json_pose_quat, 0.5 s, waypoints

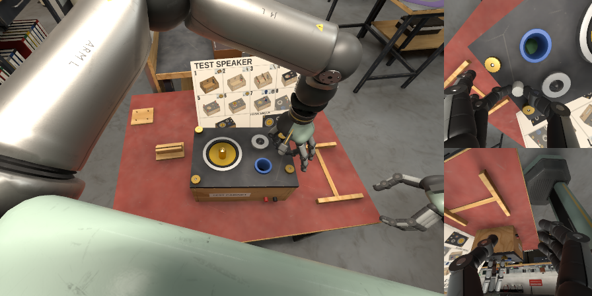R 363 -371 963, -6 57 -82, -99 -11 0, 70, tips 0 -45 145, 23 44 147, 0 43 147, -23 43 147. L 464 -96 977, 0 1 -100, 40 92 0, 14, tips 0 17 144, 23 -78 145, 0 -16 146, -23 -78 145. Base. Camera 122 12 1472, 52 12 -85, 23 -97 0
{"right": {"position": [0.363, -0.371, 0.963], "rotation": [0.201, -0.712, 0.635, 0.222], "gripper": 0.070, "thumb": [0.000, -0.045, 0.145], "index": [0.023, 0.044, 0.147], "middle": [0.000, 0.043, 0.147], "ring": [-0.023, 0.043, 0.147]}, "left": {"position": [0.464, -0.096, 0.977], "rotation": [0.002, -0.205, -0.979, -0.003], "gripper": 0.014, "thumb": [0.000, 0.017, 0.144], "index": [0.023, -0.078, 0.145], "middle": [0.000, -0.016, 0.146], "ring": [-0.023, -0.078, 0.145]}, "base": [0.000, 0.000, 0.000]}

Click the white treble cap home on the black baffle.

{"right": {"gripper": 0.071, "index": [0.023, 0.043, 0.147], "ring": [-0.023, 0.044, 0.147]}, "left": {"position": [0.464, -0.096, 0.973], "gripper": 0.000, "thumb": [0.000, -0.007, 0.133], "middle": [0.000, 0.020, 0.125]}}
